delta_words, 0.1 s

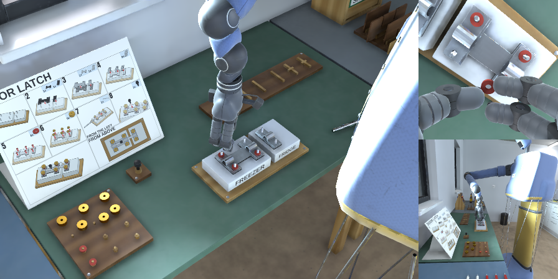R 53 1012 1014, -1 100 -1, -31 -1 -95, 4, tips 0 -16 160, 15 14 161, -15 8 158. Base. Camera 1111, 1 71 71, 100 -1 0

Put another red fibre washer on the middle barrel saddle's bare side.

R right 31 down 6 away 29 cw 20 close 4t500505496i500492496m500500500 B500500500
